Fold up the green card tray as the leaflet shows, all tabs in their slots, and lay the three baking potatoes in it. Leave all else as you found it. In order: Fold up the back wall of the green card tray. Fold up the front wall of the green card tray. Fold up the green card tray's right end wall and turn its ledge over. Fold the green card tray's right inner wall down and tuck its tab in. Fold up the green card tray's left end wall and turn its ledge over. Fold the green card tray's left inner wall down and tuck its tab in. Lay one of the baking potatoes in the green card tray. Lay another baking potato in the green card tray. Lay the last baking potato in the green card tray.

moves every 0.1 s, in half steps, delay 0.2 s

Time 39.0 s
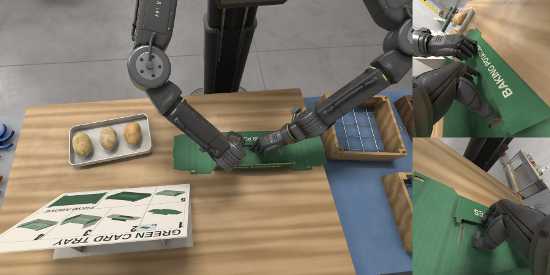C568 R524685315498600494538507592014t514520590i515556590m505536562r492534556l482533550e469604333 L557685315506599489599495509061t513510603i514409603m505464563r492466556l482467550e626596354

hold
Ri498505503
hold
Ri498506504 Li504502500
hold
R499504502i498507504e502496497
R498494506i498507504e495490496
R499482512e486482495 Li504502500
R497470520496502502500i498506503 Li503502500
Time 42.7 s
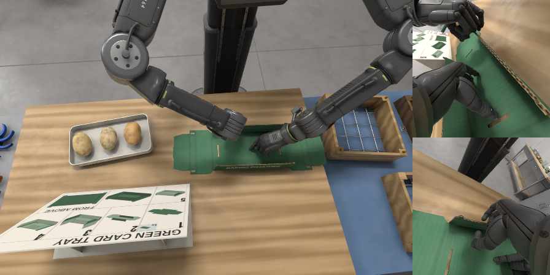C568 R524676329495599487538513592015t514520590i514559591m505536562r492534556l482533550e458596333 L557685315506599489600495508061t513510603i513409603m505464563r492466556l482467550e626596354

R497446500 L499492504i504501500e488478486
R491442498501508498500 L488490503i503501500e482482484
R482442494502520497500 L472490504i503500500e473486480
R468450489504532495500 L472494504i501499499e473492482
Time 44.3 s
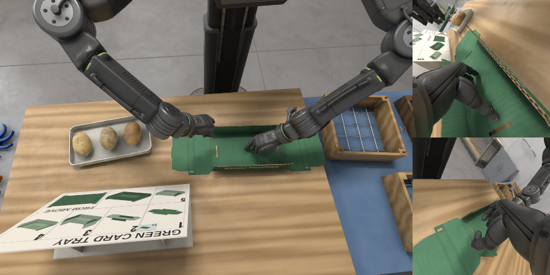C568 R497660318504600496591498541015t514520590i514559591m505536562r492534556l482533550e425586353 L553685315507599490599494508063t513511603i512407602m505464563r492466556l482467550e622595352

R433526473504548491500
R433532473504550491500 Li502499499
R436540475504550491500 Li502499499
R440550477506548492500 Li502499499
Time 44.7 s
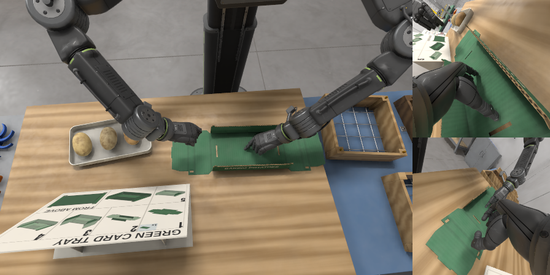C568 R486664313509600498599492515015t514520590i514559591m505536562r492534556l482533550e420588359 L553685315507599490599494508063t513511603i512407602m505464563r492466556l482467550e622595352

R444560478506546492500 Li502499499
R455566484505542494500 Li502499499
R467566488502534494500 Li503500499
R480560493500522497500
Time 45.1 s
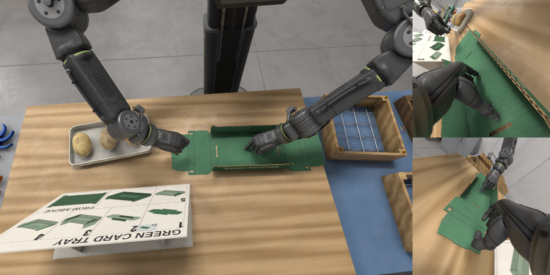C568 R477675310513599498598487486015t514520590i514559591m505536562r492534556l482533550e419591363 L553685315507599490599494508063t513511603i512408602m505464563r492466556l482467550e622595352

R488550496e512522491
R496532499e509514492 Li503500500
R498516499500502500500
R500506500 Li503500500
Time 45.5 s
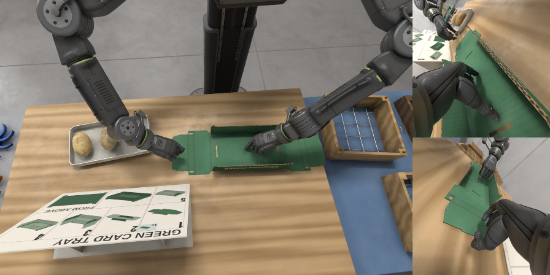C568 R475682309514599497597486480015t514520590i514559591m505536562r492534556l482533550e420595363 L553685315507599490599494508062t513511603i512408602m505464563r492466556l482467550e622595352

hold
Li503501500
hold
hold
hold
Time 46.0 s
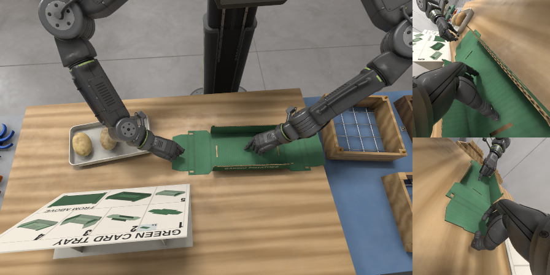C568 R475682309514599497597486479015t514520590i514559591m505536562r492534556l482533550e420596363 L553685315507599490599494508062t513511603i513408603m505464563r492466556l482467550e622595352

hold
Li503501500
R502498501
Li503501500
Li503502500
R500500500
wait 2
R497516498
R495530496499500502500
R497534498
R501530498
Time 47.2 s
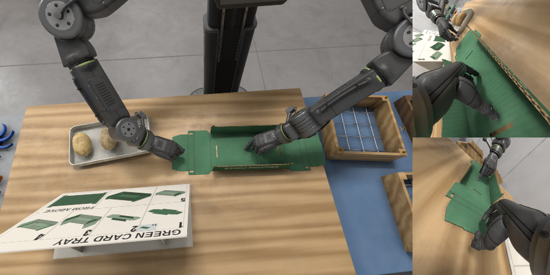C568 R475684309514599497597486479015t514520590i514559591m505536562r492534556l482533550e421597363 L553685315507599490599494508062t513511603i513409603m505464563r492466556l482467550e622595351

R507520500
R514510501
R519504502 Li502502500
R520504503
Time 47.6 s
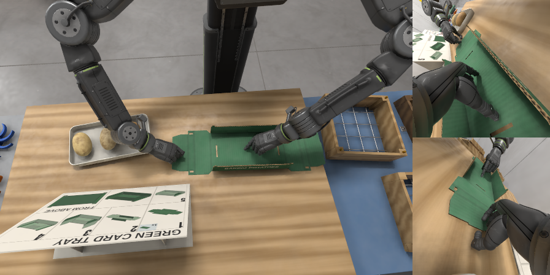C568 R475688308514599497597486479015t514519590i514559591m505536562r492534556l482533550e422599362 L553685315507599490599494508062t513511603i513409603m505464563r492466556l482467550e622595351

R516502502t501500501
hold
Rt502501501
R507504500 Li503502500
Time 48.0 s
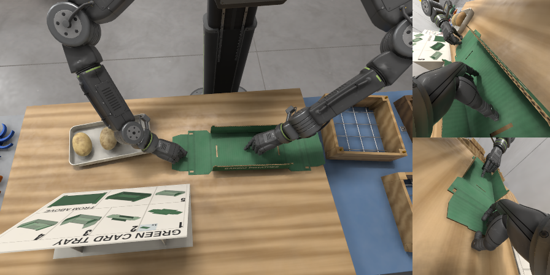C568 R477688308513599497597486479016t513519590i514559591m505536562r492534556l482533550e423599361 L553685315507599490599494508062t513511603i512409603m505464563r492466556l482467550e622595351

Rt502502501 L504516501i503501500
Li503501500
Li503501500
R504498501499500494500t502503501 Li503501500
R504492501499500492500 Li503501500
R504486501498500486500 Li503501500
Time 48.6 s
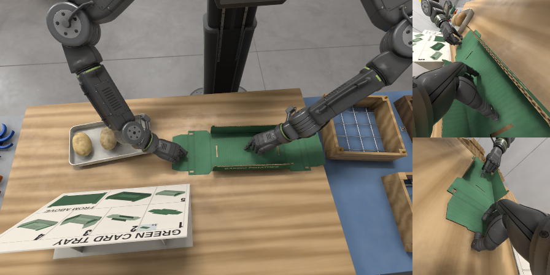C568 R477687308514599497597486479017t513518591i514559591m505536562r492534556l482533550e423599361 L553685315507599490599494508062t513511603i513409603m505464563r492466556l482467550e622595352

R504478501497500480500t502504499 Li503501500
R505472504495500476500t502505498
R508468503494500475500t502506498e491516526
R512464504494500478500t502507498e491514526
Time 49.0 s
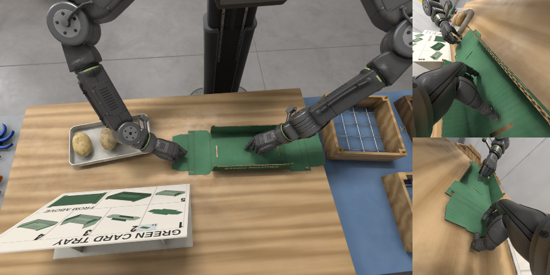C568 R477685308522597495595477480018t514517592i514559591m505536562r492534556l482533550e422600364 L553685315507599490600494508062t513511603i513409603m505464563r492466556l482467550e622595352

R516462502496500482500e492512524 Li503501500
R520460503498500483500t503508497e492508521 Li503501500
R523462502t503509497e494508518 Li503501500
R516480502e498510513
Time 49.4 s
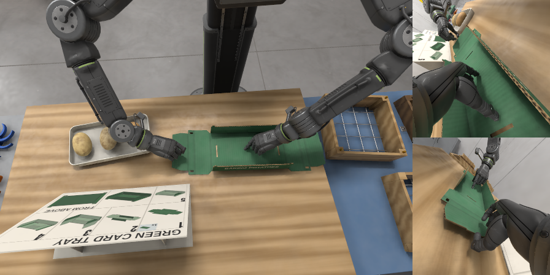C568 R478679308532594492592467480018t513517591i514559591m505536562r492534556l482533550e420602368 L553685315507599490599494508062t513511603i513410603m505464563r492466556l482467550e622595352

R504502501502500501500t503509498e502514507 Li503500500
R493528500503500510500e507514498
R486544499502500514500
R480550500502500517500t502505500
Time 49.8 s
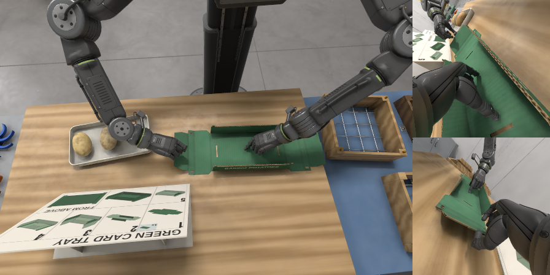C568 R479678308533594493592466480013t514521589i514559591m505536562r492534556l482533550e420603369 L553685315507599490599494508062t513511603i513409603m505464563r492466556l482467550e622595352

R478548499504500518500t502504500
R484540501504500515500
R493530500t501502500
R504518501500500503500t499497501
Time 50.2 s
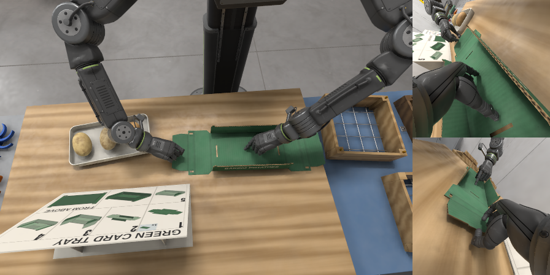C568 R475685308525597495595475480010t516525589i514559591m505536562r492534556l482533550e421605368 L553685315507599490599494508062t513511603i513408603m505464563r492466556l482467550e622595352

R514508501498500496500t498495501
R520500503497500488500t498495501
R520496503496500482500t498496501 Li503502500
R519488502497500480500
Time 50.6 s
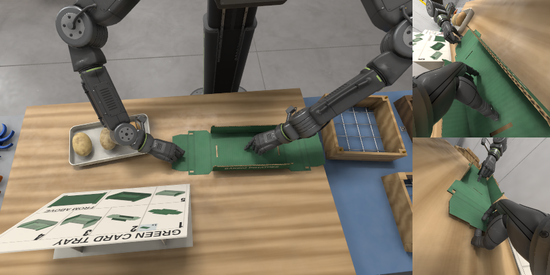C568 R476687308525597494595474480014t515521590i514559591m505536562r492534556l482533550e422607368 L553685315507599490599494508062t513511603i513408603m505464563r492466556l482467550e622595352

R519480502498500483500
R522468501
R529458502
R543450502t501503499
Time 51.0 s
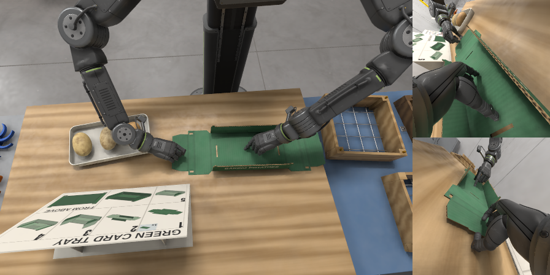C568 R478684308533594493592466480018t513517592i514559591m505536562r492534556l482533550e422608369 L552685315507599490599494508061t513511603i513410603m505464563r492466556l482467550e622595352

R558444503502500501500t502504498
R575440503502500504500t502505498 Li503499499
R586440505502500507500t503506498 Li503497498
R591442505503500510500t503505499 Li503497498
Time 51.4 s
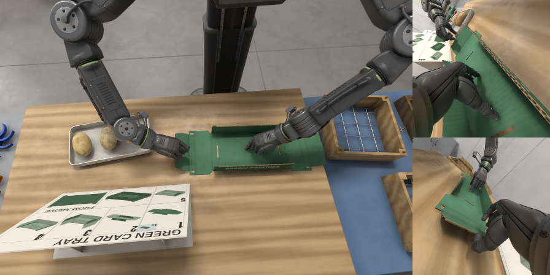C568 R486675309532595493592467480017t513518590i514559591m505536562r492534556l482533550e420603369 L553684315507599490599494508061t513511603i513411604m505464563r492466556l482467550e623595352

R585442506502500511500t502504500 Li503497499
R571454505501500508500 Li503498499
R555468503501500506500 Li503498499
R516486502502500507500t503506498
